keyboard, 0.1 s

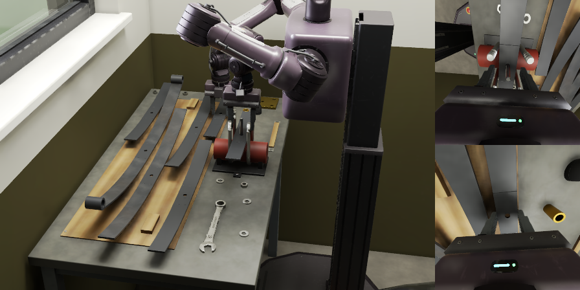R 5 964 2034, 0 100 0, 98 0 -20, 45. L 70 845 1684, 0 100 0, -98 0 20, 56. Base. Camera 988, 0 48 88, 100 1 0

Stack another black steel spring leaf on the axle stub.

R> r5 x10 L> a4 r17 s6 x3
